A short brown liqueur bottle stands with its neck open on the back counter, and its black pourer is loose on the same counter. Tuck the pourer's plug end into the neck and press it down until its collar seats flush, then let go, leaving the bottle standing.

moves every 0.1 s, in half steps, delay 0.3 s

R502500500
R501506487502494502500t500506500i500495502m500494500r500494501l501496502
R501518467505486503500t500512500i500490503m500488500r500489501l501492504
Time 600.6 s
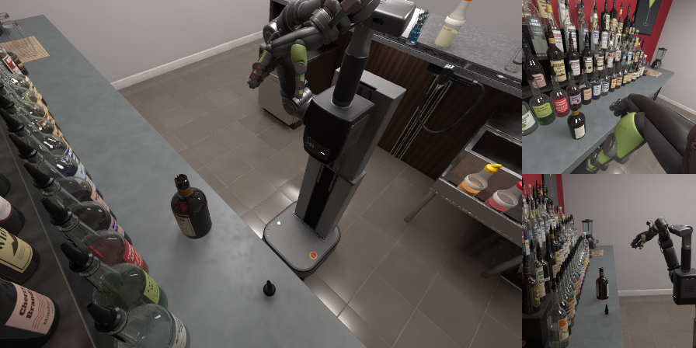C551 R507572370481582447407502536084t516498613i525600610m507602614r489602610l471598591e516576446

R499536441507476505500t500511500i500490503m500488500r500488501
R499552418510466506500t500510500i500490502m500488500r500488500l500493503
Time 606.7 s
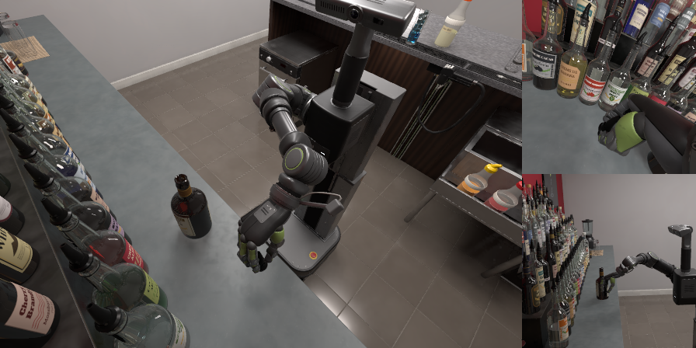C551 R501625300505593464412487454019t516534612i525568613m507569614r489564611l473563599e509600406

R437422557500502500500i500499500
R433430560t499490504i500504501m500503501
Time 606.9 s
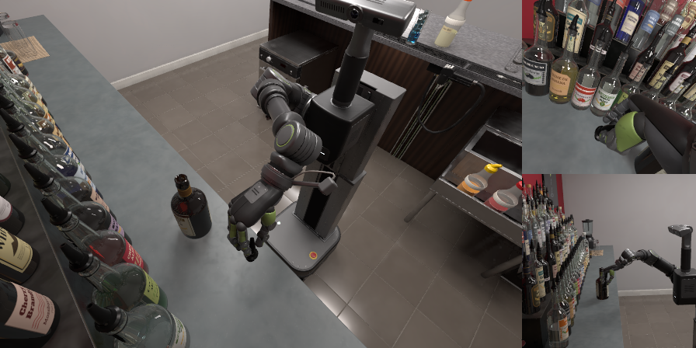C551 R497615305505593464412487455011t517539611i525565613m506566614r489564611l473563599e508597409

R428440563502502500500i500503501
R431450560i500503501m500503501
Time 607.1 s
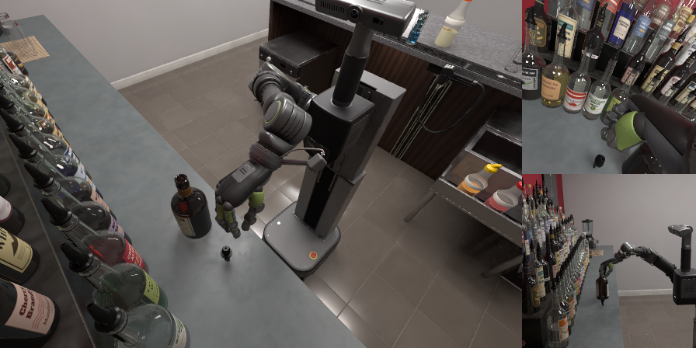C551 R491607310505593464412488455006t517542610i525564613m506564613r489565611l473564599e506595413

R459472538
R487490515
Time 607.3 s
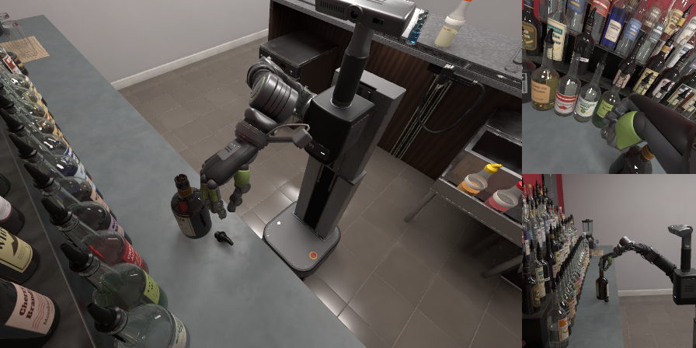C551 R484600316505593464412488455007t517541611i525565613m506565613r489568611l473567599e504593416

hold
hold
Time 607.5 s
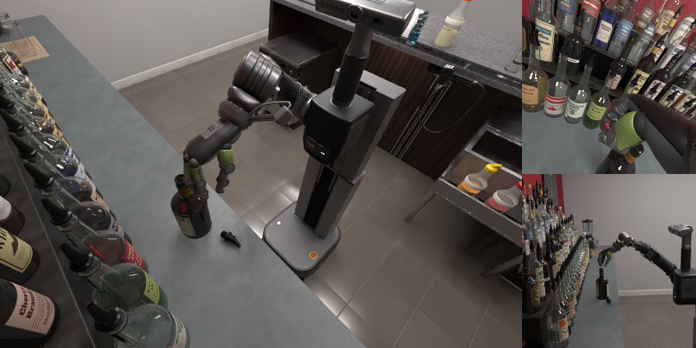C551 R477594322505594465411488455017t516534613i525567613m506567614r489568611l473567599e502592420

Rt500499500i500503500
Rt500493501i499511501m499494496r500496498
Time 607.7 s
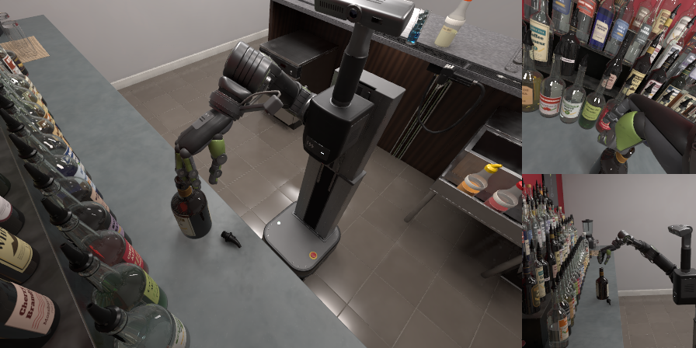C551 R474593324505593465411488455018t516533613i525566613m506568614r489568611l473568599e501592421

Rt500481502i498522500m499483482r499484489l501492499
Rt500474501i496525498m500483467r499476471l502477487
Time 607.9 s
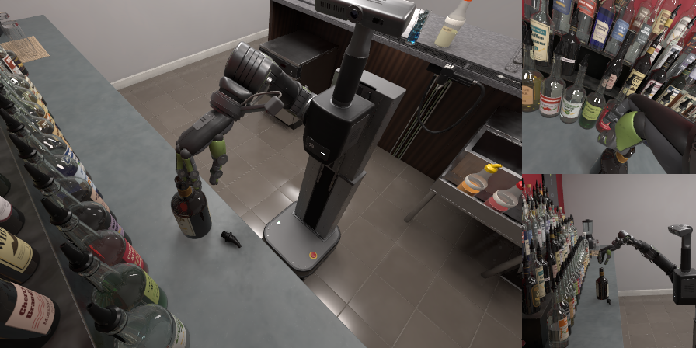C551 R475593324505594465411488455018t516533614i525566613m506568614r489568611l473568599e501592421

Rt500473499i495521497m501492465r499483460l502474470
Rt500481498i495516496m501499476r500495468l502488461
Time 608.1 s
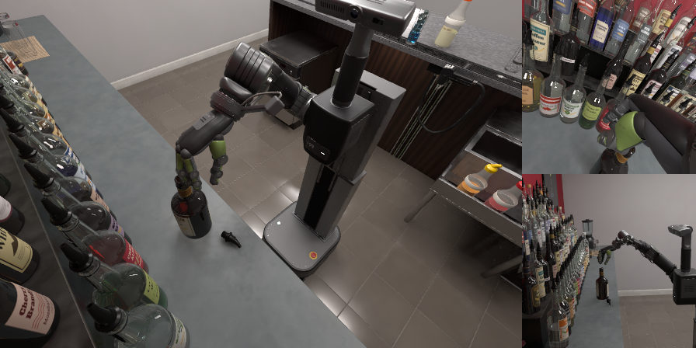C551 R475593324505594465411488455020t516531614i524568613m506566613r489567611l473568599e501592421

Ri496511496r500502482
R502498502m500500496r500502494l499503489
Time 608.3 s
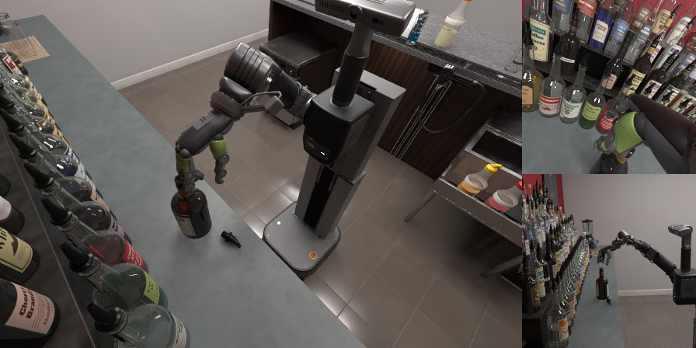C551 R475593324505594465411488455034t516517615i523583613m505551595r488551598l473555598e501592421

Rr501501497
R509506502502496502500t500504500i499495502l500501498
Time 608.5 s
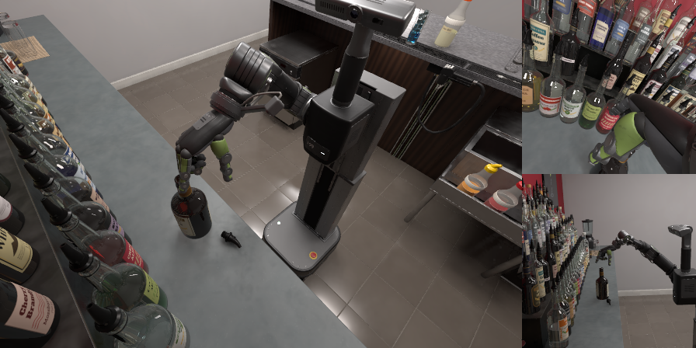C551 R475593324505594465411488455054t516502614i519594611m506550575r487544571l476540571e501592421

R525522503510490508500t500510500i499490503r500500499
R535546503519482514500t500511499i499489502
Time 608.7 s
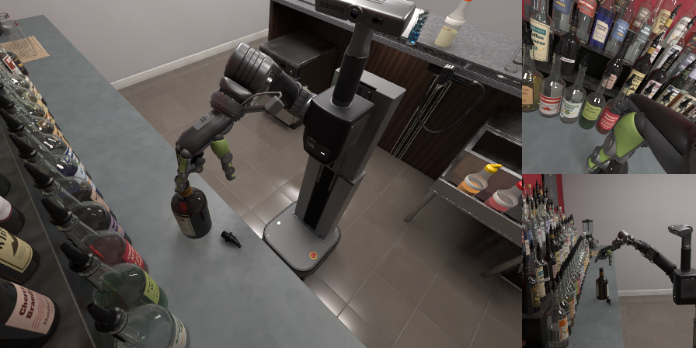C551 R475593324505594465411488455059t516499614i517597610m506550572r487546565l475543560e501592421

R537576502529474520500t500509500i500490502
R531600499536470523500t500510500
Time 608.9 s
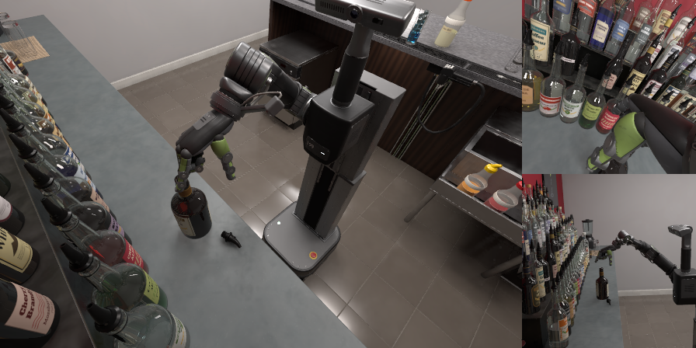C551 R475594324505594466412488455058t516499614i517596610m506550571r488546564l475543559e501592421

R524610499538468524500t500502500i500499500
R520612498536466525500t501508499i501490500m500500499r500500499l500500499
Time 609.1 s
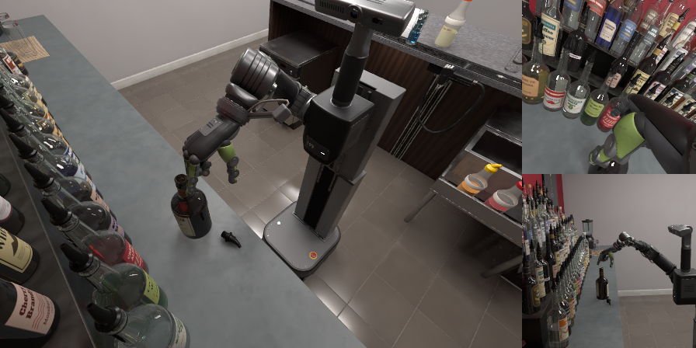C551 R478598324503596471415487449046t516507614i516588612m506550571r488546564l475544558e500592422

R518610498536466525500t500498500i500499500m500499500r501500500l499500500
R516606499534468525500t500503500i500499500
